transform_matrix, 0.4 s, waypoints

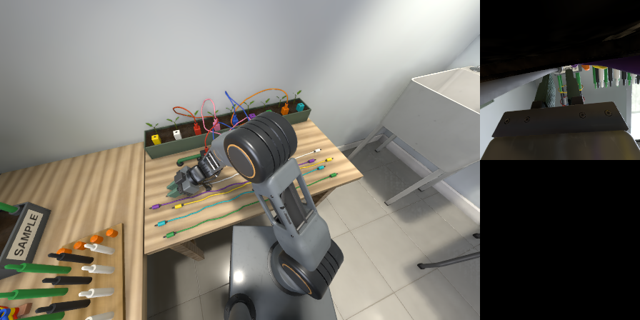R 289 434 32, -31 81 -49, -94 -35 1, 21. Base. Head 1 53. Camera 14 168 603, 60 1 -80, 2 -100 0
matrix: 0.166 -0.937 -0.309 0.289 -0.463 -0.350 0.814 0.434 -0.871 0.008 -0.492 0.032; gripper: 0.021
base: 0.000 0.000 0.000
head: 0.017 0.924

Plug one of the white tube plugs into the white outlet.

matrix: 0.173 -0.937 -0.305 0.289 -0.461 -0.350 0.815 0.434 -0.870 0.000 -0.493 0.022
